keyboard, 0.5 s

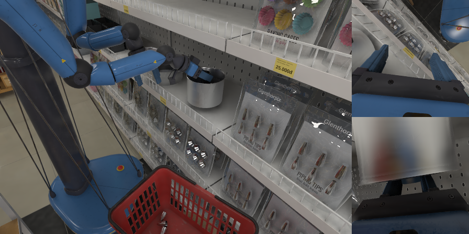R 122 448 905, 76 56 31, -39 1 92, 40. L -135 481 924, 26 95 -15, -87 30 39, 94. Camera 1390, -2 59 80, 100 3 0

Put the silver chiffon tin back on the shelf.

R> d11 f27 w8 j1 x10
